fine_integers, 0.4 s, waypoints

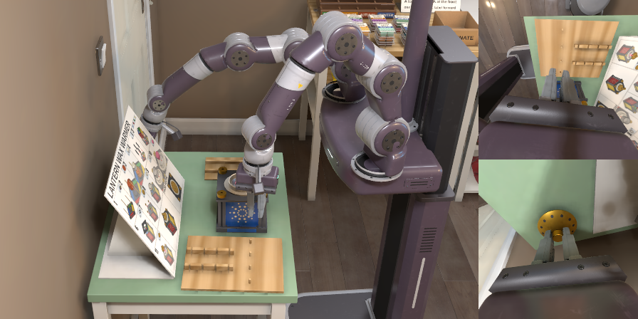R 675 -206 38, 29 -6 -95, 21 98 0, 21. L 374 265 185, 0 -1 -100, 96 -28 0, 13. Base. Camera 552 1551 1213, -9 -82 -56, -100 9 1
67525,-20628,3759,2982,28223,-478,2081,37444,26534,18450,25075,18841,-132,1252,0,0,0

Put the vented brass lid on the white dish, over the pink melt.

67463,-20610,4640,2978,28219,-477,1065,37460,26526,18447,25078,18844,-142,1253,2,-1,2
